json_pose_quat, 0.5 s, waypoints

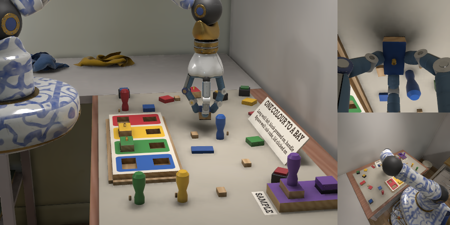R 542 34 71, 0 0 -100, 79 -61 0, 29, tips 0 -22 146, 20 12 145, -19 11 145. Base. Camera 290 -1211 507, 12 94 -33, 99 -13 0
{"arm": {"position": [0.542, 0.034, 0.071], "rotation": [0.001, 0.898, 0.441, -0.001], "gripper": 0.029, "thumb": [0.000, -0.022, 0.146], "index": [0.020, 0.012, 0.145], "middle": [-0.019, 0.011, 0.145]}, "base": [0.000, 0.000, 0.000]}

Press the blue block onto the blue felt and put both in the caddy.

{"arm": {"position": [0.534, -0.022, 0.134], "rotation": [-0.001, 0.704, 0.710, -0.001], "gripper": 0.014, "thumb": [0.000, -0.003, 0.136], "index": [-0.003, -0.003, 0.132], "middle": [0.003, -0.002, 0.131]}}
